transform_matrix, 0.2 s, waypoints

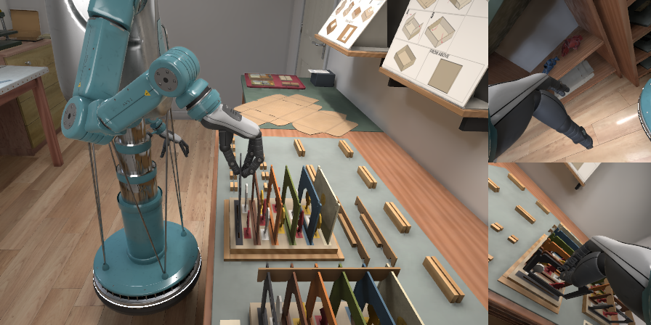R 269 -560 1002, 7 -6 -100, 97 -24 8, 0, tips 15 38 124, 21 53 126, 4 54 125. L 144 310 581, -1 0 -100, -100 0 1, 96, tips 15 12 123, 21 -106 124, 4 -106 125. Base. Camera 137 -1080 1317, 22 84 -49, 97 -22 5
right matrix: 0.246 0.967 0.071 0.269 0.968 -0.242 -0.059 -0.560 -0.040 0.084 -0.996 1.002; gripper: 0.000; thumb: 0.015 0.038 0.124; index: 0.021 0.053 0.126; middle: 0.004 0.054 0.125
left matrix: -0.001 -1.000 -0.012 0.144 -1.000 0.001 0.000 0.310 0.000 0.012 -1.000 0.581; gripper: 0.096; thumb: 0.015 0.012 0.123; index: 0.021 -0.106 0.124; middle: 0.004 -0.106 0.125
base: 0.000 0.000 0.000

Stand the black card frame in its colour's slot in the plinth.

right matrix: 0.242 0.968 0.071 0.268 0.970 -0.239 -0.055 -0.560 -0.036 0.082 -0.996 0.999; thumb: 0.015 0.042 0.123; index: 0.021 0.050 0.125; middle: 0.004 0.052 0.124
left matrix: 0.000 -1.000 0.000 0.144 -1.000 0.000 0.000 0.310 0.000 0.000 -1.000 0.581
